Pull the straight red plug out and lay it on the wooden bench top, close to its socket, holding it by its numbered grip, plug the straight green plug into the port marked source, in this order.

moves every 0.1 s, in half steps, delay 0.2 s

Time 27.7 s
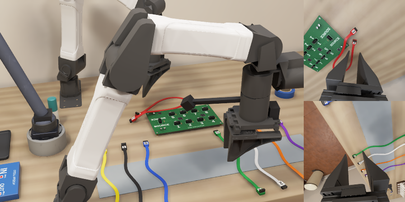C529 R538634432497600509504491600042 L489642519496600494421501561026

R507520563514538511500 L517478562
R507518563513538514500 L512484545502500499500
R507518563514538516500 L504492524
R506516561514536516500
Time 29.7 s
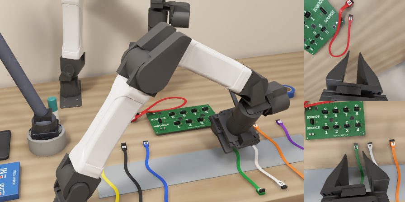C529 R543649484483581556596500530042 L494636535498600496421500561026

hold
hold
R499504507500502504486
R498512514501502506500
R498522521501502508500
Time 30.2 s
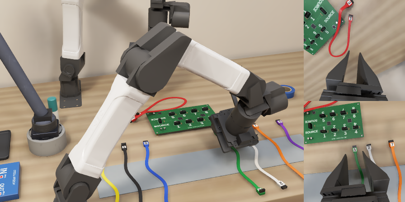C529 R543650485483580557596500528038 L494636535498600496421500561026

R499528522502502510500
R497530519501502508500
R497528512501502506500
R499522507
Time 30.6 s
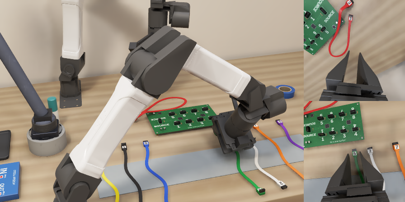C529 R542654488479579558596506527028 L494636535498600496421501561026

R500514504
hold
R501502502
hold
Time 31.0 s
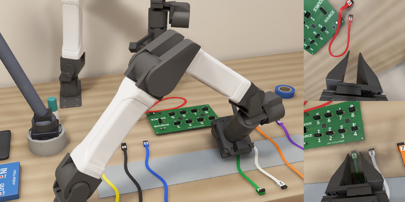C529 R542657489479579558596507526028 L494636535498600496421501561026

hold
R500496500
R499490498
hold
R497496499
R499504498
R498508501
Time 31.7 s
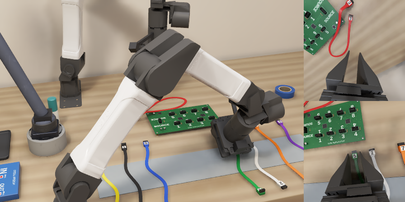C529 R542657489479579558596507526028 L494636535498600496421501561026

hold
R500504500
hold
hold
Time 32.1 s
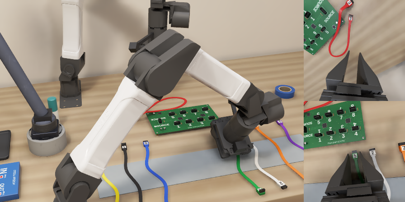C529 R542657489479578558596507526028 L494636535498600496421501561026

R502496499
R501492497
hold
R502498499
R502504499
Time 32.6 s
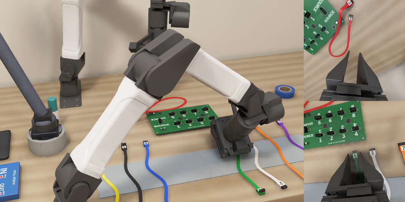C529 R542657489478578558596507526028 L494636535498600496421501561026

R502508499
hold
hold
hold
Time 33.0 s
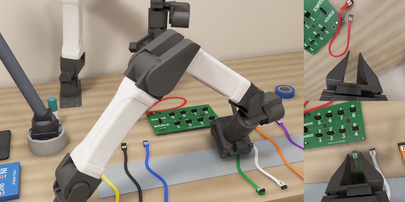C529 R542657488479578558596507526028 L494636535498600496421501561026

R501498497
R501492497
R503494497
hold
R502502499
R500506500
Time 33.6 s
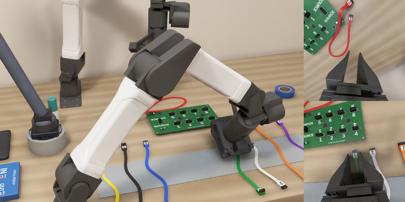C529 R543657488478579558596507526028 L494636535498600496421501561026

R502508499
hold
R500502500
hold
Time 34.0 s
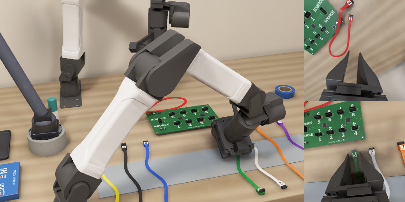C529 R543657488479579558596507526028 L494636535498600496421501561026

R499502498500500500472
hold
hold
hold
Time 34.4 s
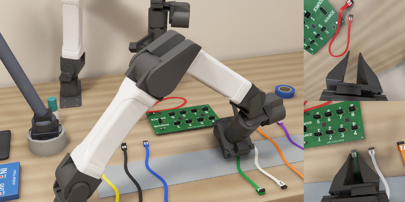C529 R543657488479578559596506526013 L494636535498600496421501561026

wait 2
R495494498497498497500 L505500511502506499500
R491486500495494494500 L513498523502514499500
R487472501492490486500 L520496539502526499500
R481460506489484481500 L528494553502534499500
R477460508487480475500 L533492564501538497500
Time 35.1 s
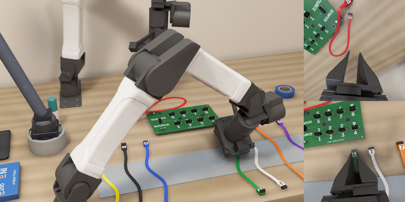C529 R542656488480580557596504528013 L495636537498600497424500565026

R475468509486478473500 L533492564499538498500
R473478508485476472500 L526494552500532500500
R473484508484476470500 L516496536500524500500
R470490507482476471500 L509496520
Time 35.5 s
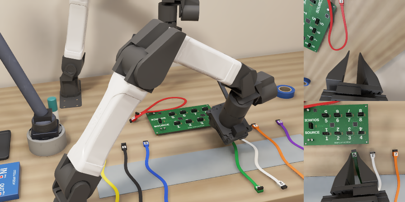C529 R538650489485586548592494538013 L501635547499600498439501580026

R471492509482476469500
R471494509483474468500
R471494509483474468500
R470492511484474470500
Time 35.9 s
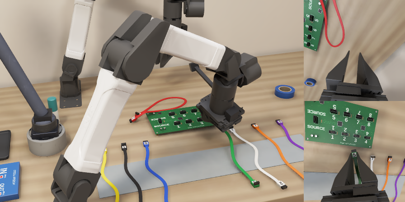C529 R533647491498593536581481555013 L503634552499600498448501585026

R472492511483476468500
R472492511483476468500
R473490512483476468500
R473490512482474471500
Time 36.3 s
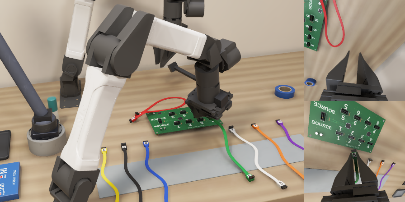C529 R527646493512596526566473570013 L503634552499600498448501585026

R472490511482474471500
R473490508483474468500
R473492508483474468500
R474494510483476468500
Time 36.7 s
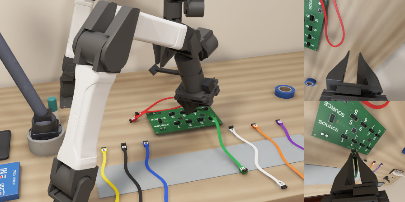C529 R523645495525595519550470581013 L503634552499600498448501585026

R472496511483476468500
R473500512483476468500
R473502512483474468500
R473504512484474470500
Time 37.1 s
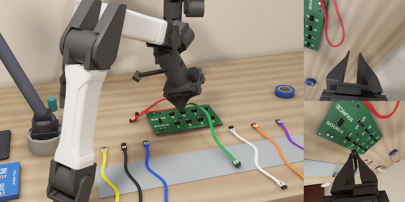C529 R518644497541590514531472591013 L503634552499600498448501585026

R473504512484476470500
R473504512483476468500
R473502512482476469500
R473502512482474469500
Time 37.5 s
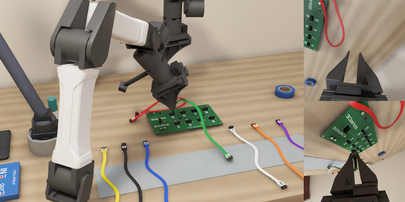C529 R512645500558581513508479597013 L503634552499600498448501585026

R473502512483474468500
R473504512484476470500
R474502512485478472500
R480500509487482477500
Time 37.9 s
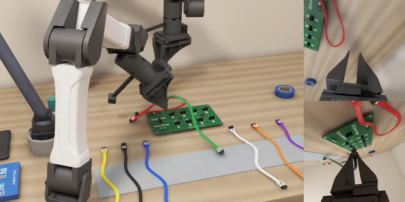C529 R506645502570569515488491599013 L503634552499600498448501585026

R485500505491488484500
R491502504496494491500
hold
hold
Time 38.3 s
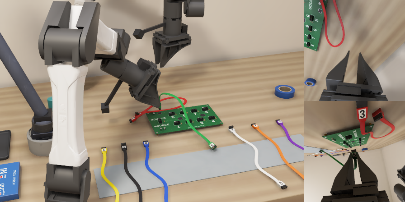C529 R503645504577561518477500597013 L503634552499600498448501585026

hold
R501508497498500501500
R502516495499500503500
R503526492500498504500
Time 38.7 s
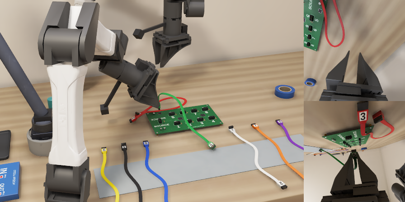C529 R503646504577561518477500597013 L503634552499600498448501585026

R507532490500500504500
R505530491
R503520497499500503500
hold
